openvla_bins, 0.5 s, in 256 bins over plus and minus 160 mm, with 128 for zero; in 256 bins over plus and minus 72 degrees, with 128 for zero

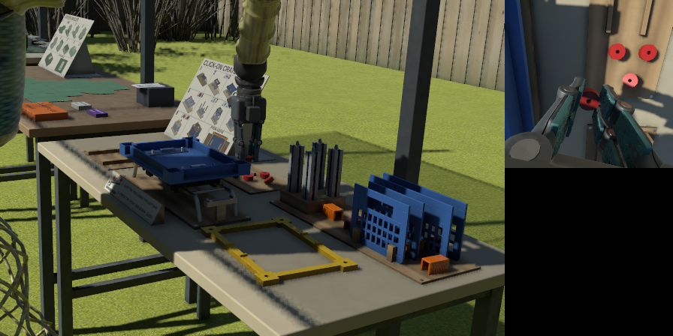R -14 -40 1818, -4 96 27, 95 -5 32, 23. Base. Camera 562, 5 -96 -27

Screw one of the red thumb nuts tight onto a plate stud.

112 106 93 130 95 119 32 128 128 128
